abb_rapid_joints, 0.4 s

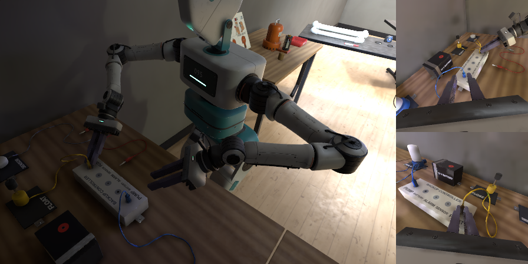R joints 79 44 -96 108 -143 34 52, 590 -54 78, 64 51 -57, 62 -78 0, 11. L joints 79 88 -81 129 -93 34 2, 481 231 178, 63 -53 -57, -64 -76 0, 32. Torso joints 310. Base. Camera 701 661 762, -51 -58 -63, -79 61 7
T_ROB_R: MoveAbsJ [78.6,44.4,-96.2,107.6,-143.4,33.6,51.7], vmax, fine, tool0;
T_ROB_R: g_MoveTo 11.3;
T_ROB_L: MoveAbsJ [79.2,88.1,-80.9,129.3,-92.7,33.7,2.0], vmax, fine, tool0;
T_ROB_L: g_MoveTo 32.4;
Set_torso [310.2];
Set_base [0.0,0.0,0.0];

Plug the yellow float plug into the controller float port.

T_ROB_R: MoveAbsJ [78.7,44.4,-96.2,107.6,-143.3,33.7,51.7], vmax, fine, tool0;
T_ROB_R: g_MoveTo 29.3;
T_ROB_L: MoveAbsJ [79.2,88.1,-81.0,129.3,-92.8,33.6,1.9], vmax, fine, tool0;
